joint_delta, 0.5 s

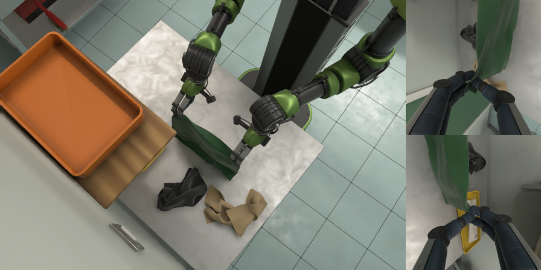R joints -19 -11 113 -2 -100 17, 477 -121 1037, 69 0 -72, 72 4 69, 0, tips 0 -7 145, 12 2 147, -12 3 146. L joints -19 -11 114 -3 -100 16, 476 126 1037, 69 0 -72, -72 5 -69, 0, tips 0 3 146, 12 -4 147, -12 -4 147. Torso joints 842. Base. Camera 729 210 2141, -21 -19 -96, -66 75 0

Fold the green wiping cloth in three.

R466427479505579538501t500524485i500480488m500481489 L465427477504583541500t500474483i500521488m500521489 B500500500
